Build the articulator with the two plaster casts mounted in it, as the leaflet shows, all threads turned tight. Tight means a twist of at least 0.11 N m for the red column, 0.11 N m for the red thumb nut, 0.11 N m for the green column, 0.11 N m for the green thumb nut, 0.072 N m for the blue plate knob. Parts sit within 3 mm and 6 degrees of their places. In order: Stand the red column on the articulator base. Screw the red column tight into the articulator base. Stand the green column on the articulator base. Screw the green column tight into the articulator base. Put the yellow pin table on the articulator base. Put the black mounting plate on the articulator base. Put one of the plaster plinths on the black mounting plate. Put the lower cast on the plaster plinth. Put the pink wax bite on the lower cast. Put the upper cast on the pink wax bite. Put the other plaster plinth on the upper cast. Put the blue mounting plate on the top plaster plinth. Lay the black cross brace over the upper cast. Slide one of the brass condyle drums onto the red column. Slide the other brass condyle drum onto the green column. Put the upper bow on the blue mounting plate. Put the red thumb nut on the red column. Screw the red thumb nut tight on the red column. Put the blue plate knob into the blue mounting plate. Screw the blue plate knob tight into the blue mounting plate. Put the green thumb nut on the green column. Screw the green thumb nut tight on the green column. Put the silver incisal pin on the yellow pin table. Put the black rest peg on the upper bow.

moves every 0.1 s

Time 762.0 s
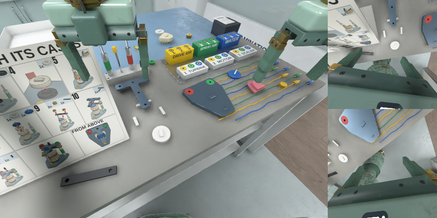C552 R566549309500600501600500506110e625514272 L476547307499600500600501505110e409497283 E496551

hold
R500500499 L497495500502501499500
L493489502506503498500
L487478505514507495500
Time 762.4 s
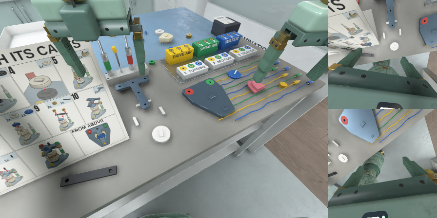C552 R566549309500600501600500506110e624514271 L474544308502600507600498501110e406497282 E496551

L481465509525513492500
L477458511532516492500
L476455512537516493500
R500499500 L477456511536515495500
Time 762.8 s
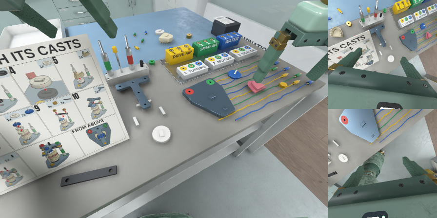C552 R566549309500600501600500506110e625514272 L465526313520583551596492475110e389502271 E496551

L478458509531512497500
L483467507523508499500
L489479504513504500500
L495489502506501500500
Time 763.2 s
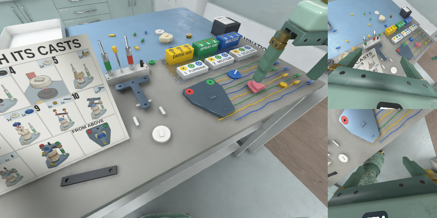C552 R566549309500600501600500506110e625514272 L458513316528565571593500463110e379509264 E496551

L498496501
hold
hold
hold
R500498499 L501498499
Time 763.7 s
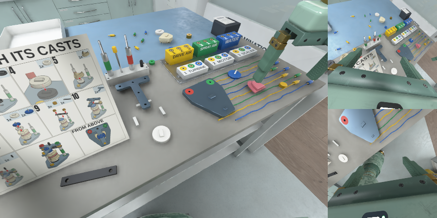C552 R566549309500600501600500506110e625514272 L458513316528564571593500463110e379509263 E496551

R500493499e500491497 L501493498e501495500
R500487499e499483495 L500487498e500489497
R500481498501500500500e499478494 L500481498501500500500e500483495
R500477498e498475494 L500477498e501479494
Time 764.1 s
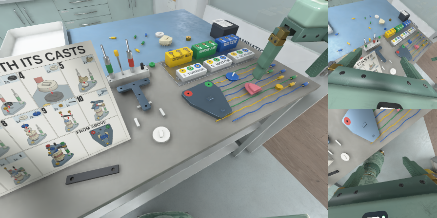C552 R566548311500600501600500506110e624513272 L458512318528564572593500463110e379510265 E496551

R500475499e497474495 L500475498e502478495
R500477500e498476495 L500477499e502479496
R500479500e498477496 L500479500e501480496
R500479499e498477496 L500479500e501480495
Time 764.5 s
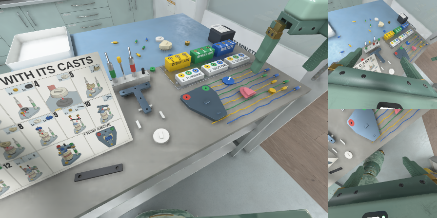C552 R565547315500600501600500505110e623511274 L458511321528564572593500463110e380510266 E496551

R500481499e498479496 L500481500e501481496
R500483500e499481497 L500483500e501483497
R500481500e499479497 L500481500e501481497
R500479500e498477496 L500480499e501480496
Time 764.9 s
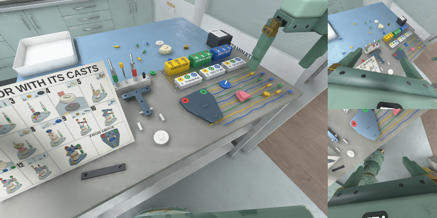C552 R565547317500600501600500506110e622511275 L457511324528564572593500463110e380510267 E496551

R500480499e498478497 L500480499e501481496
R500482499e499480497 L500481500e501482497
R500481501e498479497 L500481501e501481498
R500482500e498480498 L500482500e501482498
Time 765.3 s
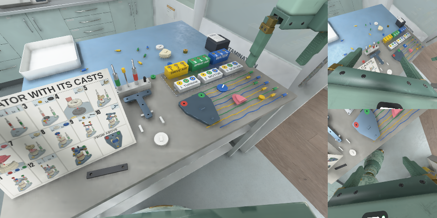C552 R565547320500600501600500505110e621509276 L457511327528564572593500463110e381510268 E496551

R500481500e498479498 L500481500e501481498
R500480500e498478498 L500481500e501481498
R500480500e498478498 L500481500e501481498
R500482500e499479498 L500482500e500481498
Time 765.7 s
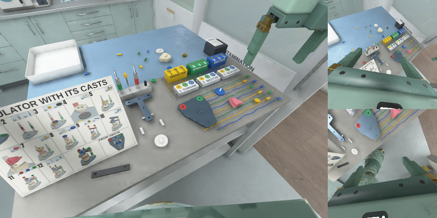C552 R565547323500600501600500505110e620509277 L457512330528564572593500463110e381510270 E496551

R500486500e500480498 L500486500499500500500e499483498
R500492500e499487499 L499492500e499490499
R500498500499500500500e499495500 Le499497499
hold
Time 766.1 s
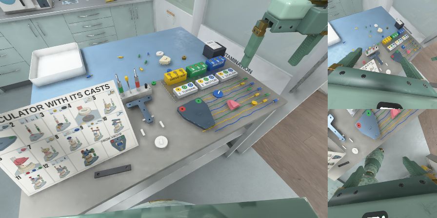C552 R565550324500600500600500505110e620508278 L457514331528565571593500463110e381510270 E496551

hold
R500498499
hold
B500499500
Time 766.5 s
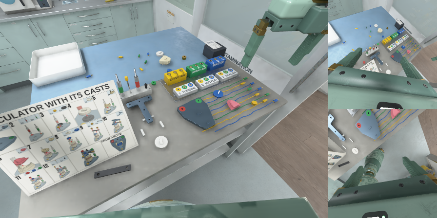C552 R565549324500600500600500505110e619508278 L457513331528564571593500463110e381510270 E496551

B503494500
B507486499
B511477499
L505500502 B515469499
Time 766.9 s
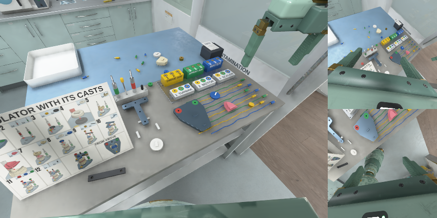C552 R565549324500600501600500505110e618508277 L457513331528564571593500463110e380510270 E496551

B519461499
B522455498
B524450498
B526446498
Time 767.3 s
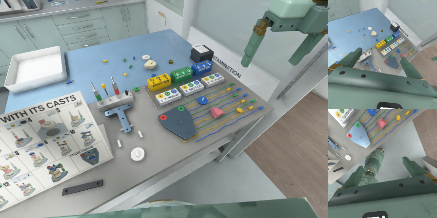C552 R565549324500600501600500505110e617508276 L457514331528564571593500463110e378510269 E496551

B527443498
B527442498
B528442498
B528443498
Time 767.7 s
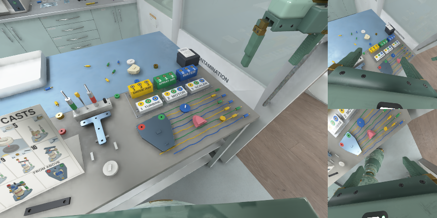C552 R565549324500600500600500505110e616508276 L457513331528564571593500463110e377510269 E496551

B526446498
B523450498
B521457499
B518463499
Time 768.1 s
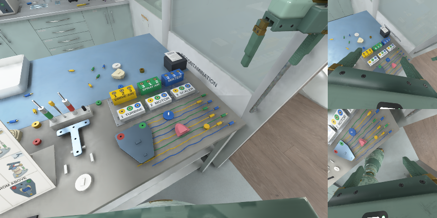C552 R565550324499600500600500506110e617508277 L457513331528565571593500463110e378510269 E496551

B515470499
B510478499
B506487499
B502495500
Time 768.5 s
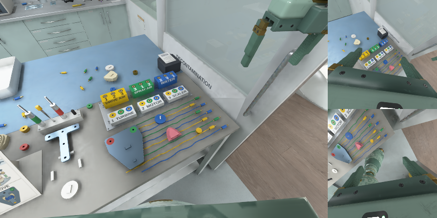C552 R565550324499600500600501506110e618508277 L457514331528565571593500463110e380510270 E496551

hold
hold
hold
hold
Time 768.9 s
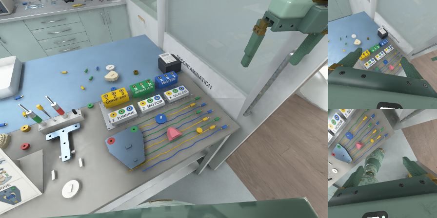C552 R565549324500600500600500505110e620508278 L457514331528564571593500463110e381510270 E496551

hold
hold
hold
hold
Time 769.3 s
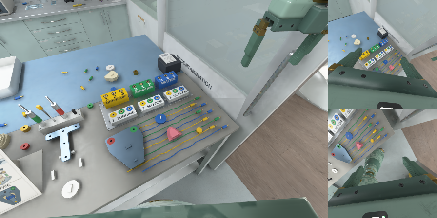C552 R565549324500600500600500505110e620508278 L457514331528564571593500463110e381510270 E496551

hold
L494506501498498498460
L486514503495495496460
L474527506490489492460
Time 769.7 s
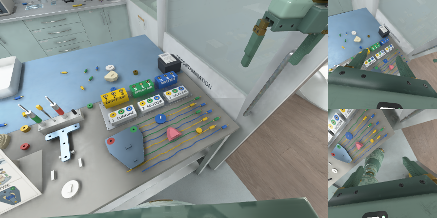C552 R565549324500600500600500505110e619508278 L453518332527567569595494469070e379512269 E496551

L465537509486484488461
L460543510482479485500
L458544509479475484500
L457545509478471485500
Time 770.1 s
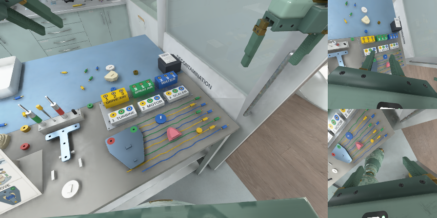C552 R565549324500600500600500505110e620508278 L435537336523580556594468507042e373521263 E496551

L457546509477468486500
L457546508478465487500
L457545508479463489500
L457545508479463491500
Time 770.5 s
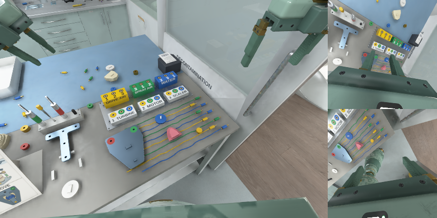C552 R565549324500600500600500505110e620508278 L416558340514592536567464565042e371526262 E496551

L458544508480462493500
L458544508481462495500
L458543508483463497500
L458543509485465500500
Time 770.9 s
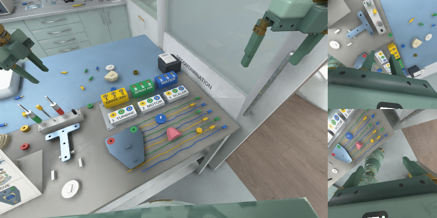C552 R565549324500600501600500505110e620508278 L397577344507599514516485598042e373528267 E496551

L459543509487468502500
L465540508490473503500
L473536506493480503500
L485527503496488502500
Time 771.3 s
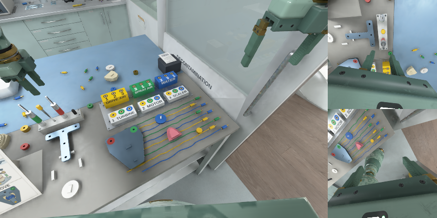C552 R565549324500600500600500505110e620508278 L383595347501600500479500598042e378533275 E496551

L495517501499495501500
L500508500
hold
hold
hold
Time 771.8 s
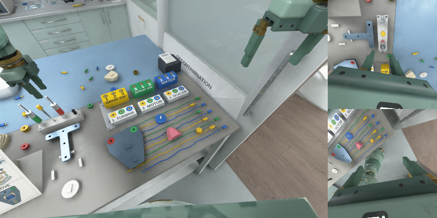C552 R565549324500600500600500505110e620508278 L382598347500600500477500597042e379535276 E496551

hold
hold
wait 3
L500506500
L500514501500500501500
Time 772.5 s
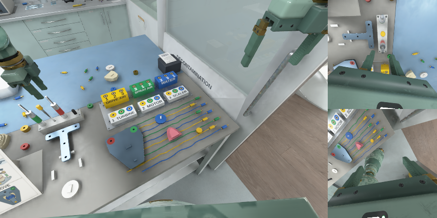C552 R565549324500600500600500505110e619508278 L382600347500600500477500597042e379536276 E496551

L501521501
L500525500
L499526499e502508503
L500527499
